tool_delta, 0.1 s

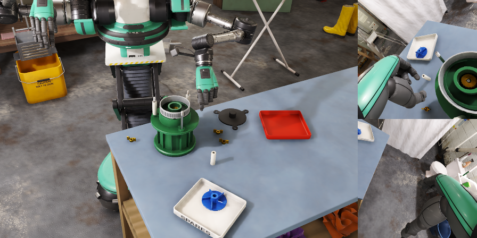R -436 543 1164, 0 100 0, 13 0 -99, 96, tips 15 -12 123, 21 106 124, 4 106 125, -13 107 122, -28 104 102. L 84 753 1060, 1 100 -1, -9 1 100, 15, tips 15 -26 124, 15 -68 125, 7 -44 74, -10 -41 66, -21 -39 59. Base. Camera 1782, 0 61 79, 100 -1 0

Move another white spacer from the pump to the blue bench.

R500500500 L513527477499500481499t500500500i500500500m500500500r500500500l500500500 B500500500
